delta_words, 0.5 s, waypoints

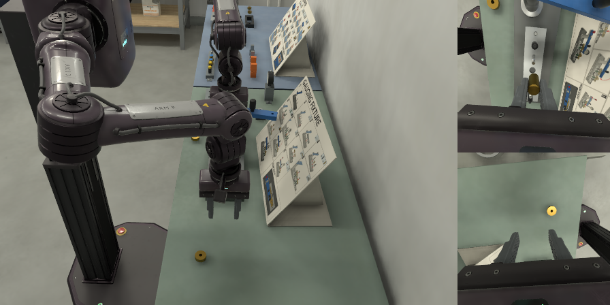R 6 711 631, 0 100 0, -100 0 2, 50. L 16 712 1000, 0 100 0, 100 0 -2, 18. Base. Camera 1754, 2 64 77, 100 -3 0

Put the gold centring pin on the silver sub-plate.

R away 1 ccw 1 L left 4 down 89 near 32 tipaway 0 close 18 B501500500
